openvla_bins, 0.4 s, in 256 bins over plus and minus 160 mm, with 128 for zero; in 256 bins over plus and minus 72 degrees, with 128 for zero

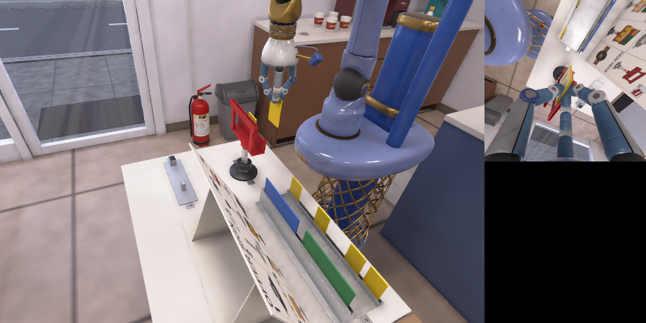R 87 -168 736, -2 77 63, -91 25 -33, 1, tips 0 -11 147, 6 5 146, -6 5 146. Base. Camera 658, 5 -78 -62

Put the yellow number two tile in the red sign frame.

109 139 167 128 128 127 0 128 128 128 128 128 128 128 128 128 128 128 128
